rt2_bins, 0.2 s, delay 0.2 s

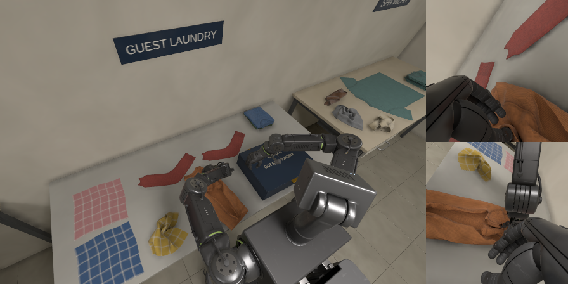R 415 -202 231, -6 -13 -99, 40 91 -14, 18, tips 13 24 104, 18 54 106, 3 55 105, -10 55 102, -23 57 91. L 567 -13 57, -2 23 -97, -100 -9 0, 14, tips 13 -26 105, 17 -53 106, 3 -53 106, -10 -53 102, -23 -55 92. Base. Camera 49 302 1116, 54 -34 -77, -48 -88 5

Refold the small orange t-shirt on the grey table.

0 128 128 128 128 128 128 197 128 128 128 128 128 128 128 128 128 128 128 128 128 128 128 126 126 144 113 127 121 210 128 128 128 128 128 128 128 128 128 128 128 128 128 128 128 128 128 128
